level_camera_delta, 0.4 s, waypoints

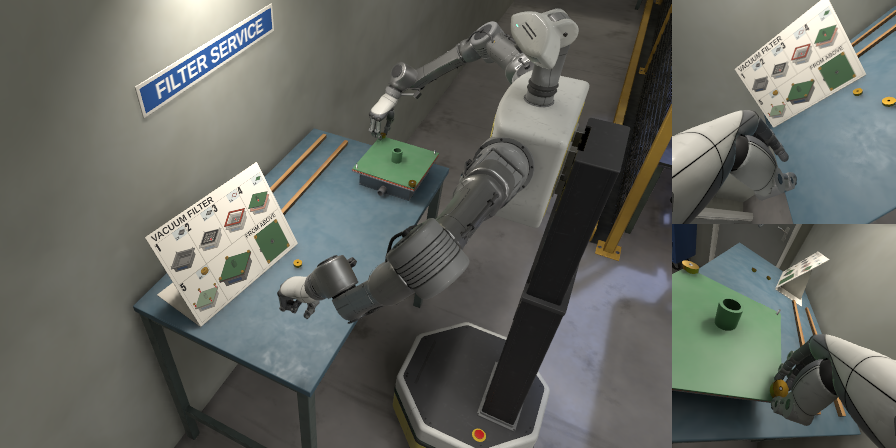R 178 1149 1756, 1 100 1, -77 1 -63, 18, tips 16 32 134, 26 68 135, 7 64 134, -11 46 60. L -86 1076 847, 1 100 0, 88 0 -47, 9, tips 16 -33 134, 16 -69 135, 7 -47 80, -11 -44 71. Base. Camera 1250, 0 68 74, 100 0 0

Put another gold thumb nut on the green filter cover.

R501501497500608501485t497526491i497484494m500493497r500499501 L501499500500500500499t500500500i500499500m500500500r500499500 B500500500
